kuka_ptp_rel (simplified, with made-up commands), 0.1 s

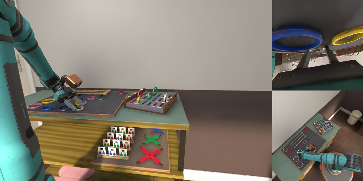R joints -9 -3 129 -38 91 141, 454 -80 24, -40 -68 -61, 87 -50 0, 50. Camera -340 -292 314, 95 -13 -27, -14 -99 -3

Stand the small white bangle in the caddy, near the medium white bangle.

PTP_REL {A1 1.01, A2 -0.96, A3 -0.39, A4 0.01, A5 -0.23, A6 -1.42}
GRIP(47.8)
